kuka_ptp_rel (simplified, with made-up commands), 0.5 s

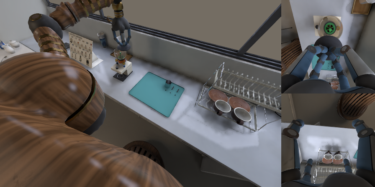R joints 102 98 -61 134 116 -104 -15, 365 -469 1303, 0 0 -100, 61 79 0, 195, tips 0 -110 179, 109 0 179, 0 109 179, -109 0 179. L joints 75 99 -82 86 99 -98 -117, 647 603 1246, 0 -1 -100, 64 77 -1, 13, tips 0 16 178, 16 1 178, 0 -16 178, -16 1 178. Torso joints 407. Base. Camera 93 42 1641, 47 33 -82, 57 -82 0

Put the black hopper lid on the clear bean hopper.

R: PTP_REL {A1 0.05, A2 0.02, A3 0.10, A4 -0.06, A5 0.08, A6 -0.06, A7 -0.07}
L: PTP_REL {A1 0.38, A2 -2.05, A3 -2.52, A4 -6.53, A5 -2.62, A6 1.87, A7 -7.52}
L: GRIP(0.0)
L: SET_thumb({thumb_x 1.0, thumb_y -1.0, thumb_z -0.9})
SET_torso({t1 -0.9})
